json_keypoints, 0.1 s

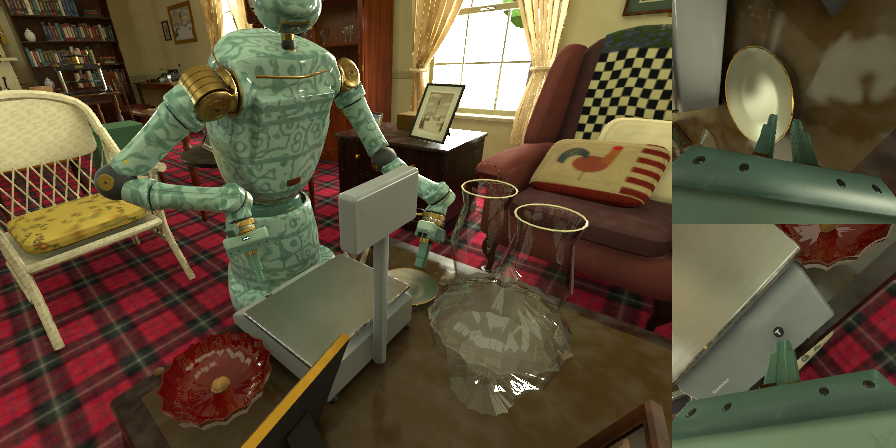R 353 -291 102, 48 -11 -87, -48 -86 -15, 0. L 589 107 39, 9 -57 -82, -12 81 -58, 20. Camera 997 -656 601, -63 64 -45, 73 68 -5
{"right": {"points": [295.8, -277.8, 206.3, 358.1, -282.7, 103.4, 348.4, -300.0, 100.3]}, "left": {"points": [578.2, 175.3, 136.6, 586.3, 123.2, 27.0, 591.0, 90.8, 50.1]}}

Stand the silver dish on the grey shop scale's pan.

{"right": {"points": [295.6, -277.8, 206.1, 357.9, -282.6, 103.1, 348.1, -300.1, 100.0]}, "left": {"points": [577.1, 164.7, 123.0, 585.5, 112.6, 13.4, 590.1, 80.2, 36.5]}}
